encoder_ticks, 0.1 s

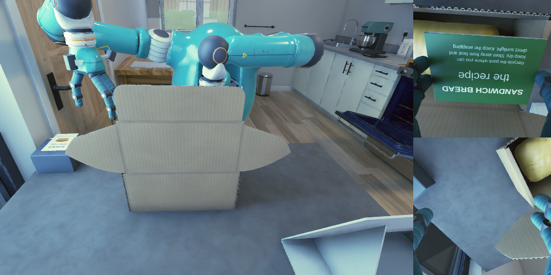R joints 84 86 -52 101 103 -104 -21, 434 -364 270, -1 0 -100, 53 85 -1, 116, tips 0 -67 145, 12 66 146, -12 66 146. L joints 106 22 -74 73 97 -90 -18, 470 -75 180, -1 -1 -100, 2 100 -1, 121, tips 0 71 145, 12 -67 147, -12 -67 147. Torso joints 474. Base. Camera 988 -137 498, -86 10 -50, 9 100 4
3008,3025,1452,3192,3222,861,1811,116,0,-67,145,12,66,146,-12,66,146,3256,2297,1201,2874,3156,1019,1843,121,0,71,145,12,-67,147,-12,-67,147,474,0,0,2048

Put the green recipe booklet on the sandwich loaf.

3007,3026,1452,3192,3222,862,1811,116,0,-67,145,12,66,146,-12,66,146,3292,2186,1192,2733,3163,1026,1817,106,0,62,148,12,-61,148,-12,-61,148,474,0,0,2048
